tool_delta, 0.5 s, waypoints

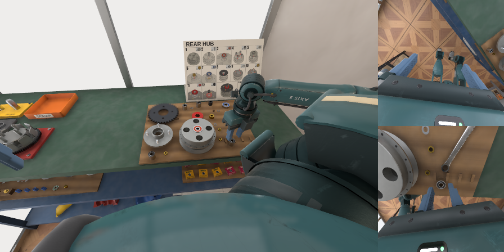R 173 419 346, -1 100 0, 93 0 37, 35. L -353 223 86, 0 100 0, 79 0 62, 110. Base. Head -38 47. Camera 484, 0 73 69, 100 0 0

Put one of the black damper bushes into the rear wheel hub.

R500500525 L500500500 B500500500 E501500
